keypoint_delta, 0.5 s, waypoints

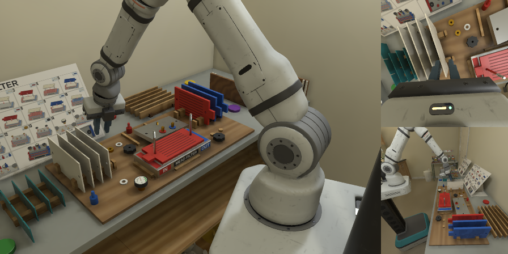R -268 527 882, -24 95 22, 84 9 53, 20. Base. Camera 703, 1 50 86, 100 -1 0

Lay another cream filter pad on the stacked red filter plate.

R430499546561516442551509455 B500500500
